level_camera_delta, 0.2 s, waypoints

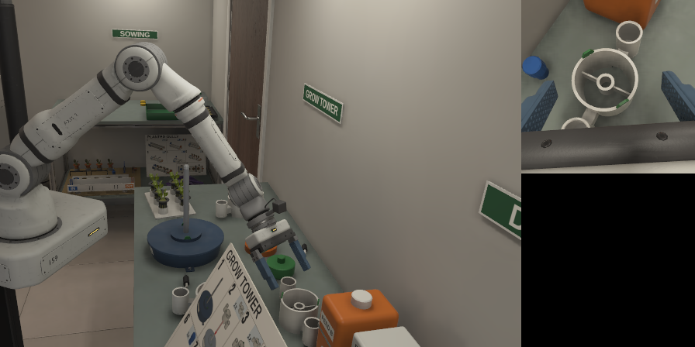R 105 591 902, 51 71 -49, -69 0 -73, 106. Base. Camera 1509, 2 36 93, 100 -6 0

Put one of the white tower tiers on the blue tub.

R515538494500500500500
